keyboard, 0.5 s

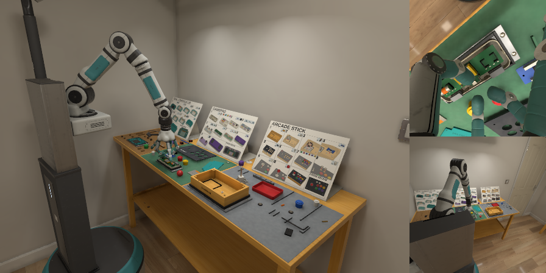R -217 548 1328, -1 100 1, 79 0 61, 27, tips 0 -21 133, 112 -37 130, 13 17 132, -13 18 132, -111 -36 131. Base. Camera 1465, 0 31 95, 100 -1 0

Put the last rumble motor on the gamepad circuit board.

> a52 f2 w104 k1 e14 x1 thumb 0 -2 1 middle 1 1 1 ring 0 0 1 little -2 -1 -1
